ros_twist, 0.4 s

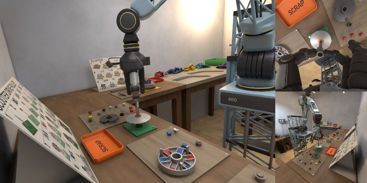R 541 -293 134, 0 0 -100, -66 -75 0, 17, tips 0 -24 157, 30 94 177, 0 16 160, -30 94 176. Base. Camera 950 187 321, -64 -73 -26, -73 67 -9

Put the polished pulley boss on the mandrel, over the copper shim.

twist: {linear: {x: -0.001, y: -0.004, z: -0.021}, angular: {x: 0.00, y: 0.00, z: 0.00}}
gripper: {position: 0.002}
thumb: {thumb_x: 0.000, thumb_y: 0.000, thumb_z: 0.000}
index: {index_x: 0.000, index_y: 0.000, index_z: 0.000}
middle: {middle_x: 0.000, middle_y: 0.000, middle_z: 0.000}
ring: {ring_x: 0.000, ring_y: 0.000, ring_z: 0.000}
cmd_vel: {linear: {x: 0.000, y: 0.000}, angular: {z: 0.000}}
